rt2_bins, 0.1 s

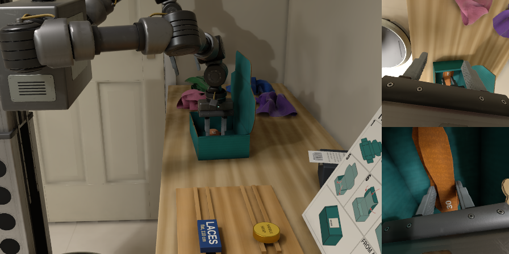R 543 53 24, 0 0 -100, -100 -7 0, 40. L 459 265 202, 24 2 -97, 96 -11 24, 70. Base. Camera 423 -1281 538, 3 94 -34, 100 -3 -1

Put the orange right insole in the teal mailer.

0 128 128 128 128 128 128 116 128 128 128 128 128 128 93 128 128 128
